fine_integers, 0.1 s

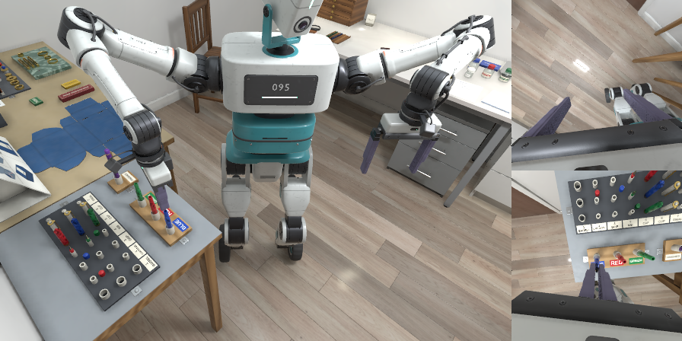R 370 -327 152, 0 0 -100, -86 -50 0, 8. L 327 295 242, 0 0 -100, 0 -100 0, 128. Base. Camera 919 -120 831, -70 6 -71, 4 100 4
37031,-32659,15248,-27209,15671,-66,812,32743,29469,24164,-31411,-26,-10,12800,0,0,0

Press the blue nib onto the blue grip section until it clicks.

37029,-32659,14848,-27199,15670,-78,0,32743,29479,24163,-31417,-28,-11,12800,-23,-6,1
